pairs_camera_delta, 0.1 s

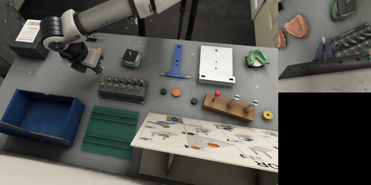R -149 -84 666, 25 26 93, 91 27 -32, 8. Base. Camera 609, -9 -42 -90

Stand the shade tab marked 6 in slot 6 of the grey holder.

position x=+7 y=+3 z=-9 rotation rx=-10.0 ry=-2.5 rz=+1.0 grip=-8
